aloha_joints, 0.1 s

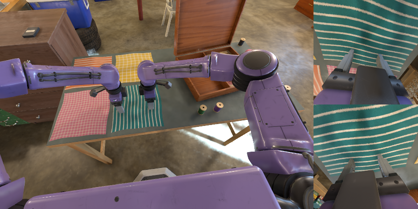R joints 99 16 68 88 -56 -84 1, 502 -19 17, 1 -1 -100, 100 2 1, 70. L joints 115 28 48 100 -51 -69 -12, 499 130 18, 0 -1 -100, -100 -2 0, 70. Torso joints 679. Base. Camera 119 -8 582, 53 -6 -84, -12 -99 0
[2.006, 0.494, 0.844, 1.740, -0.889, -1.213, -0.207, 0.74, 1.734, 0.285, 1.180, 1.529, -0.974, -1.472, 0.022, 0.74, 0.679, 0.000, 0.000, 0.000]

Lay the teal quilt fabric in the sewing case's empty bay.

[2.004, 0.493, 0.843, 1.740, -0.892, -1.210, -0.207, 0.74, 1.727, 0.282, 1.176, 1.525, -0.982, -1.464, 0.019, 0.74, 0.679, 0.000, 0.000, 0.000]
